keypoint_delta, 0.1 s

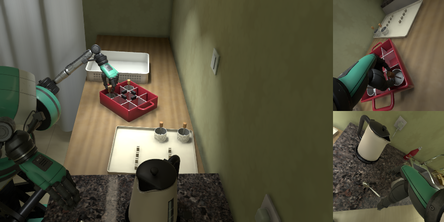R -239 650 529, -1 100 0, 96 0 -29, 96, tips 15 -12 123, 21 106 124, 4 106 125, -13 107 122, -28 104 102. L -246 858 1433, 1 100 1, -81 1 59, 17, tips 15 -24 124, 15 -70 125, 6 -44 69, -10 -40 62, -21 -39 57. Base. Camera 960, 5 56 82, 100 -8 0

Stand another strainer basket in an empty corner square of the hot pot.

R500500500 L500497500497501503504501497t500500500i500500500m500500504r500500502l500500501 B500500500
